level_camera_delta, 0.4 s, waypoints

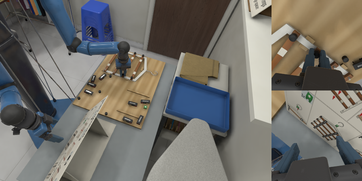R -302 784 356, 40 90 16, 49 -6 -87, 94. L -14 877 829, 1 100 0, -98 1 -19, 15. Base. Camera 920, 7 78 62, 100 -8 0

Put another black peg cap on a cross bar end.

R500500500 L499500500500500500511 B500500500
